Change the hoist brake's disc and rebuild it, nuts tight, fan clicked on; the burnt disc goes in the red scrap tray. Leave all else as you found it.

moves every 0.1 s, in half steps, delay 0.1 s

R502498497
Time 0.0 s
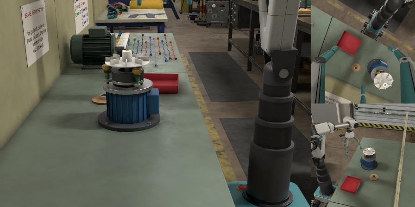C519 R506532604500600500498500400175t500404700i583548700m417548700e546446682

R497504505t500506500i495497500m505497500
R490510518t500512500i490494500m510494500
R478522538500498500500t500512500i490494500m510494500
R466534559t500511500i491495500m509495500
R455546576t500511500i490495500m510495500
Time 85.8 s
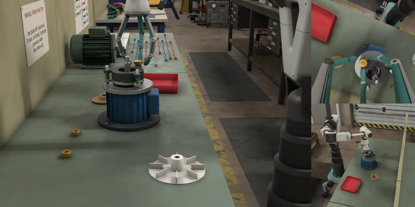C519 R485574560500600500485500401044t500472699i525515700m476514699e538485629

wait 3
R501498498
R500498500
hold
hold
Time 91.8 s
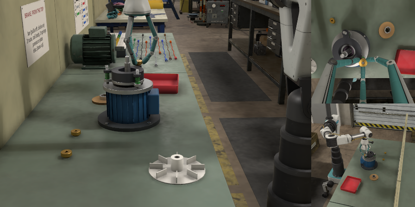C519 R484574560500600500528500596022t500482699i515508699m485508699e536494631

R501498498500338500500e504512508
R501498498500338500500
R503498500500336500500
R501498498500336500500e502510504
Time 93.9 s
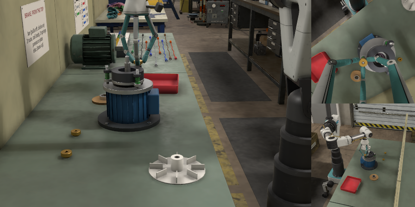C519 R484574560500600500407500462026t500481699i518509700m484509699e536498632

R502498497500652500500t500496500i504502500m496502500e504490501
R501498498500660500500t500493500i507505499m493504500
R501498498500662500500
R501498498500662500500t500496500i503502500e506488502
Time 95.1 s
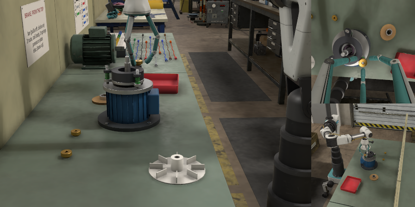C519 R484574560500600500561500579043t500472700i525514700m476514699e537492631

R502498497500662500500e504490501
R501498498500664500500
R501498498500664500500e506484499
R504498498500662500500
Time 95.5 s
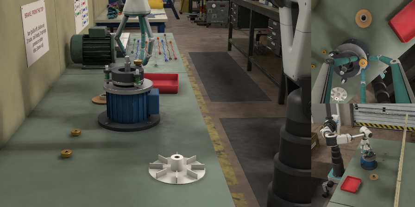C519 R484574560500600500600500502043t500472700i525514700m476514699e537490631

R502498497500662500500
R502498497500662500500e504486498
R501496498500664500500
R501496498500664500500
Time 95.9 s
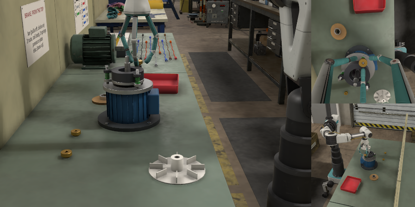C519 R484575560500600500564500423043t500472700i525514700m476514699e537487630

R501496498500660500500e506488499
R501498498500622500500
R501498498500574500500
hold
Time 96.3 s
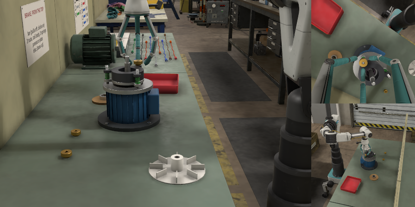C519 R484574560500600500490500401043t500472700i525514700m476514699e538485629

hold
hold
hold
hold
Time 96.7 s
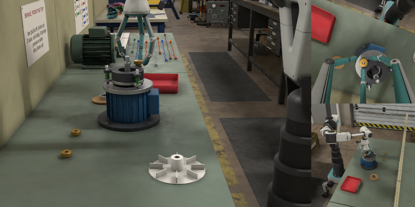C519 R484574560500600500481500402043t500472700i525514700m476514699e538485629

Rt500505500i496498500m503498501
Rt500506500
Rt500506500i496498500m504498500
Rt500506500i496498500m505497500
Rt500506500i496498500m505497500
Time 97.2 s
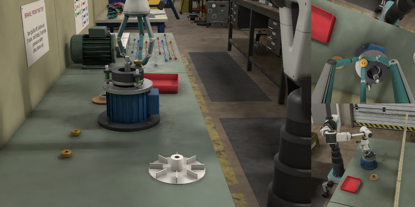C519 R484574560500600500481500402031t500480700i520511699m480511700e538485629

R504498498500492500500t500506500i496497500m505498500
R504498498500450500500t500501500i496497500m505497500
R502498497500402500500t500502499i499499500m501499500e503510507
R502498497500364500500t500508497i494496497m508496497
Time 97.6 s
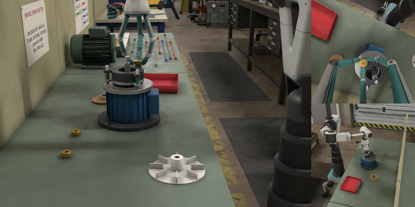C519 R484574560500600500503500400025t500482700i516510700m483509700e538486630

R502498497502346501500t500513495i488493495m514493494
R502496497502340501500t500513496m515493495
R502496497502338501500t500514496i487491495m516492494e501518508
R504496498500338500500t500514495i485490494m518491493
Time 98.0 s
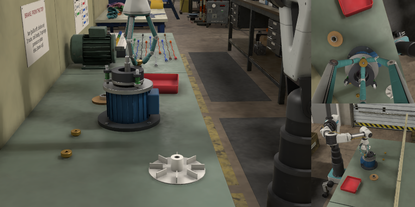C519 R484575560500600500577500437022t500484699i515510699m484508699e537489630

R504496498500338500500t500515495i485489494e500512503
R504496498500336500500
R504496498502336501500m519491493
R504496498502336501500e501514506
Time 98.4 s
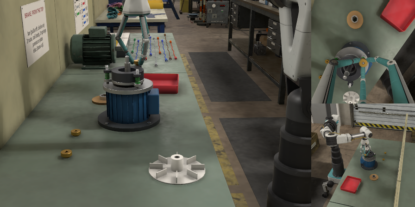C519 R484574560500600500598500521022t500484699i515509699m485508699e537491631

R503496500502338501500
R503496500500338500500
R503496500500338500500e503516507
R503496500500336500500
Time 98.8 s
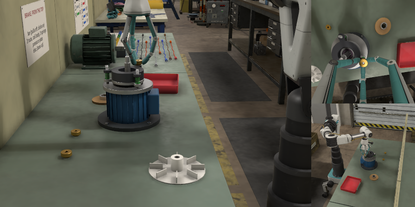C519 R484574560500600500545500590022t500484699i516509699m485509699e537493631

R503496500502336501500
R502496501502336501500e500514503
R502496501500338500500
R500496500500338500500e504508505
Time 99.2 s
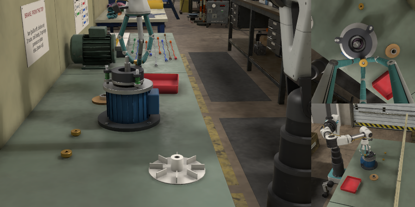C519 R485574560500600500457500590022t500484699i516509699m485509699e536495632

R500496500500338500500
R500496500500336500500
R501496498500336500500e500512503
R501496498500338500500m517490493
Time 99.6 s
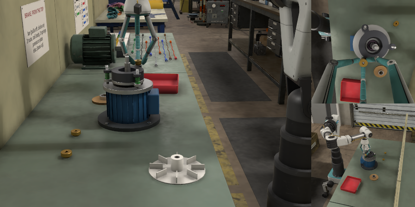C519 R485574560500600500403500523022t500484699i516509699m485509699e536497632

R501496498500346500500
R501496498502386501500
hold
hold
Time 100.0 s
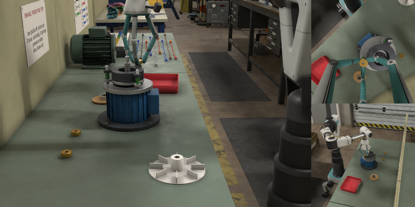C519 R484574560500600500410500456022t500484699i516509699m485509699e536498632

R501496498500492500500
hold
hold
hold
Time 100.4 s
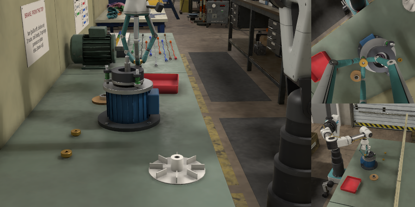C519 R484574560500600500412500453022t500484699i516509699m485509699e536498632

Rt500507498i492495497m509495497
R502496497500508500500t500501500i500500501m500500501e505496503
R502496497500548500500t500499500i501500500m499500500e503492500
R502496497500598500500t500499500i501501500m499501500
R502498497500636500500t500498499i501501499m498501499
